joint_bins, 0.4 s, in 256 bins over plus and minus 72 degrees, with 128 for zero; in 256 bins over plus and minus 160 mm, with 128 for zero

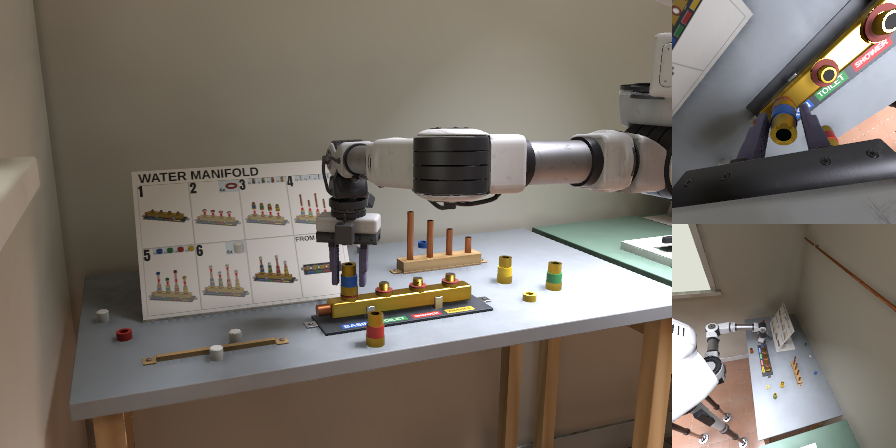R joints -70 94 96 104 88 83 -153, 715 153 903, 0 0 -100, -87 -48 0, 40. Torso joints 666. Base. Camera -32 1021 1292, 65 -72 -24, -75 -66 -2

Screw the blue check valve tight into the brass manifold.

128 128 128 128 128 128 128 0 128 128 128 128
